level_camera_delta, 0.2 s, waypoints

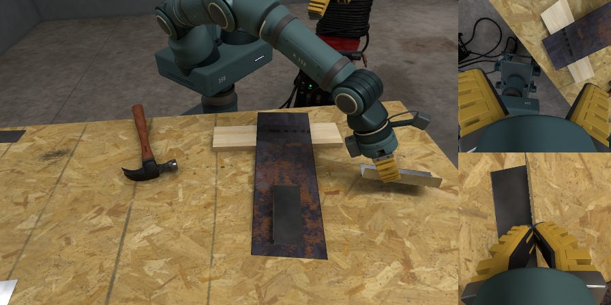R 312 481 452, 45 86 -24, -22 -16 -96, 0. L 223 242 754, 0 100 0, -68 0 -73, 87. Camera 550, -4 67 74, 100 6 0

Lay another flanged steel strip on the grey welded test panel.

R470475520506521501500 L500500500500500500501
